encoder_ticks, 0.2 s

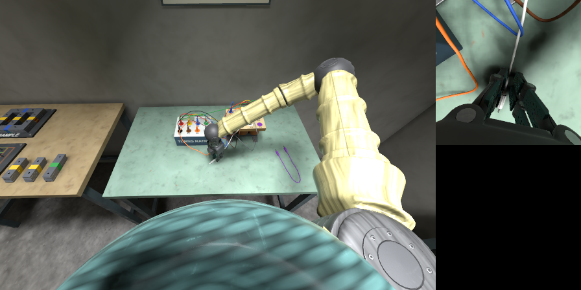R joints 94 38 52 115 71 62 144, 615 -161 21, 6 -10 -99, -88 -47 0, 16. Torso joints 790. Base. Head -16 53. Camera 121 -21 810, 58 -17 -80, -28 -96 0
3112,2483,2641,3355,2856,2755,3691,16,790,0,0,2048,1866,2651

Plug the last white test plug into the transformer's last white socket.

3109,2483,2641,3352,2855,2753,3696,0,789,0,0,2048,1867,2650
